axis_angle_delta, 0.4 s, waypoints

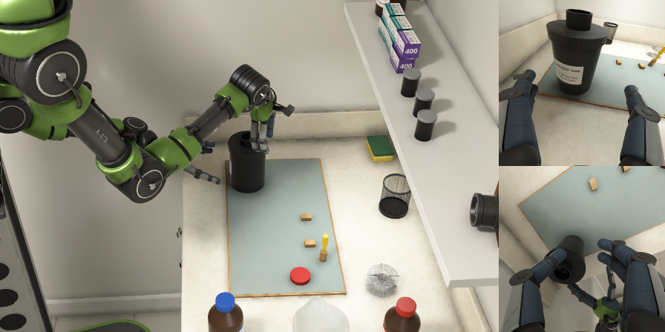R 589 46 222, 10 -2 -100, -61 -79 -4, 46, tips 0 -32 145, 12 31 146, -12 31 146. L 464 134 104, 93 -16 -33, -17 -99 2, 126, tips 0 75 145, 12 -75 147, -12 -74 147. Base. Camera 104 -1242 1304, 25 72 -65, 95 -32 1

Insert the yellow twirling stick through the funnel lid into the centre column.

right position: 2.5 -11.0 -3.6; rotation: -0.15 -0.70 0.70 11.9; gripper: 4.7; thumb: 0.0 0.0 0.0; index: 0.0 0.0 0.1; middle: 0.0 0.0 0.0
left position: -5.0 -3.4 2.4; rotation: -0.04 0.98 -0.21 20.6; thumb: 0.0 0.0 0.0; index: 0.0 0.0 0.0; middle: 0.0 0.0 0.0
